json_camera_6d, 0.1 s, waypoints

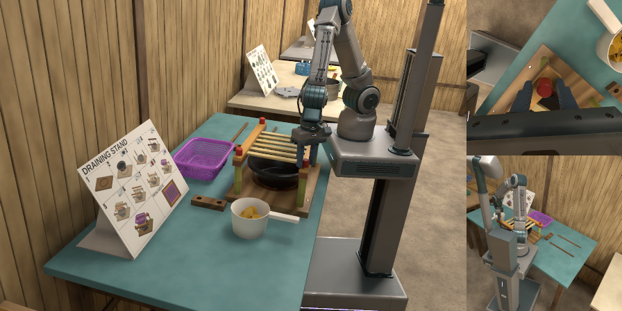R 239 23 1321, -4 90 43, -89 16 -43, 38. Base. Camera 771, 4 -90 -43
{"arm": {"position": [0.239, 0.023, 1.321], "rotation": [0.458, 0.404, -0.792, -0.888, 0.165, -0.429], "gripper": 0.038}, "base": [0.000, 0.000, 0.000]}

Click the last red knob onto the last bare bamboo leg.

{"arm": {"position": [0.239, 0.004, 1.316], "rotation": [0.453, 0.404, -0.795, -0.891, 0.161, -0.425], "gripper": 0.038}, "base": [0.000, 0.000, 0.000]}
